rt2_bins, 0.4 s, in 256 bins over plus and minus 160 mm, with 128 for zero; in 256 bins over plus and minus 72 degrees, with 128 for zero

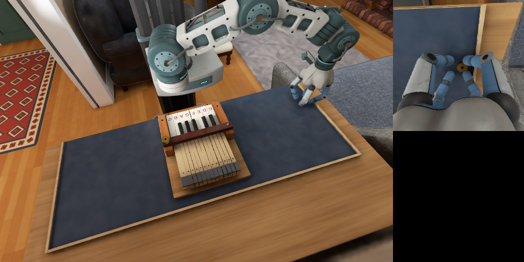R 350 471 32, 0 0 -100, 74 68 0, 35, tips 0 -27 157, 27 0 158, 0 27 158, -27 0 157. Base. Camera 751 -75 621, -55 11 -83, 29 96 -6

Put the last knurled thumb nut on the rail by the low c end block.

0 128 134 127 128 128 128 199 128 128 128 128 128 128 128 128 128 128 128 128 128 128 128
